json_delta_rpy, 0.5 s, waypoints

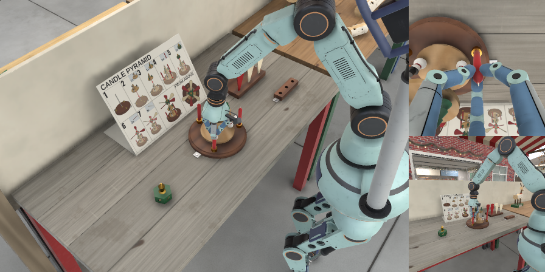R 453 58 118, 2 2 -100, 76 65 3, 7, tips 0 -11 146, 11 7 146, -10 6 146. Base. Camera 165 963 1149, 23 -63 -74, -94 -33 -1

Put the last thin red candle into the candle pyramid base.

{"arm": {"position": {"x": 0.0, "y": 0.0, "z": -12.0}, "rotation": {"roll": 0.0, "pitch": -0.1, "yaw": 0.0}, "grip": 0.10, "thumb": {"thumb_x": 0.0, "thumb_y": 20.8, "thumb_z": -13.1}, "index": {"index_x": -26.5, "index_y": -15.8, "index_z": -20.4}, "middle": {"middle_x": 26.2, "middle_y": -15.5, "middle_z": -21.1}}, "base": {"forward": 0.2, "left": 0.2, "turn_left": 0.0}}
